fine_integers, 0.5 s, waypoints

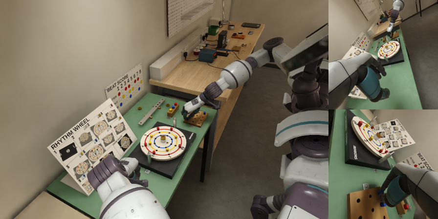R 648 -285 41, 31 -17 -94, 69 71 10, 0, tips 21 42 153, 24 71 155, 8 54 87. L 598 388 215, 1 0 -100, -42 91 0, 42, tips 22 -27 153, 34 -89 154, 9 -89 154. Base. Camera 246 748 923, 39 -70 -60, -89 -46 -4
64752,-28456,4057,10716,25662,-540,47,2103,4159,15256,2420,7106,15484,849,5387,8712,59770,38763,21483,-6663,30608,-32,4226,2160,-2659,15282,3356,-8913,15425,853,-8938,15423,0,0,0

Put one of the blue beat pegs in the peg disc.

64535,-26220,10258,10706,25657,-543,0,2208,4983,15022,2506,6270,15228,853,5386,8004,59720,38669,21428,-6645,30573,-12,4226,2170,-2650,15284,3352,-8908,15427,851,-8997,15435,-49,-22,-1
